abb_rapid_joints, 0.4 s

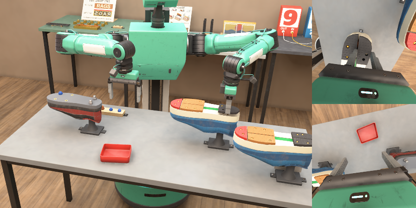R joints 108 30 -95 83 -76 96 -113, 652 -154 283, 1 -1 -100, -24 -97 0, 110. L joints 114 48 -112 94 106 -86 118, 621 305 216, 0 1 -100, 97 -25 0, 42. Torso joints 561. Base. Camera 1942 -64 907, -89 3 -45, 2 100 2
T_ROB_R: MoveAbsJ [107.8,30.3,-94.6,83.0,-75.9,96.2,-113.3], vmax, fine, tool0;
T_ROB_R: g_MoveTo 109.7;
T_ROB_L: MoveAbsJ [114.5,48.1,-112.3,93.7,105.5,-85.7,117.6], vmax, fine, tool0;
T_ROB_L: g_MoveTo 41.8;
Set_torso [561.1];
Set_base [0.0,0.0,0.0];

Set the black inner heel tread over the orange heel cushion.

T_ROB_R: g_MoveTo 110.0;
T_ROB_L: MoveAbsJ [114.0,48.0,-112.3,93.5,105.6,-85.6,117.6], vmax, fine, tool0;
T_ROB_L: g_MoveTo 35.3;
Set_base [0.1,0.0,0.0];
